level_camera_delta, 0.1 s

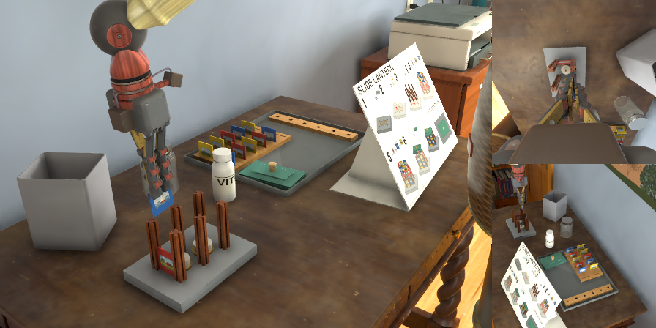R -168 438 799, 8 99 9, -78 1 62, 2. Base. Camera 629, -1 45 89, 100 3 0

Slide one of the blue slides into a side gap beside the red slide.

R500504499500500500498 B500500500
